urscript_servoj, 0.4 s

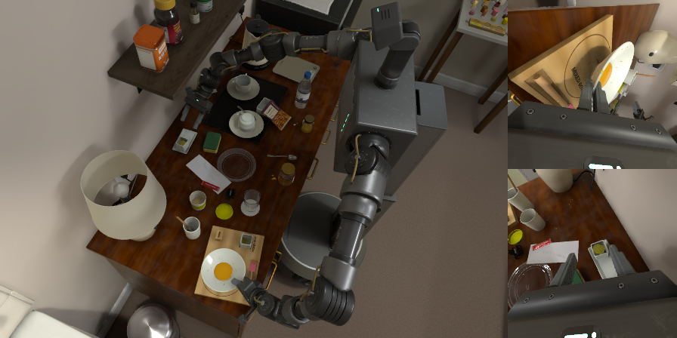R joints 69 16 -91 42 -33 22 -126, 727 -96 148, 31 66 -68, 91 -42 0, 60. L joints 47 78 -120 87 29 15 -21, 392 526 72, 64 -42 -64, 53 -35 77, 4. Torso joints 841. Base. Camera 342 865 1458, 4 -51 -86, -98 -18 6
servoj([1.2080, 0.2815, -1.5962, 0.7341, -0.5806, 0.3863, -2.1958]) # right
rq_move(115) # right
servoj([0.8149, 1.3636, -2.1009, 1.5228, 0.5116, 0.2675, -0.3681]) # left
rq_move(245) # left
set_torso([0.841])
set_base([0.000, 0.000, 0.0000])

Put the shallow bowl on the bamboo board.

servoj([1.2077, 0.2825, -1.5958, 0.7355, -0.5803, 0.3860, -2.1959]) # right
servoj([0.7367, 1.2909, -2.0908, 1.4241, 0.5906, 0.2767, -0.3299]) # left
rq_move(255) # left
set_base([0.000, 0.000, 0.0001])
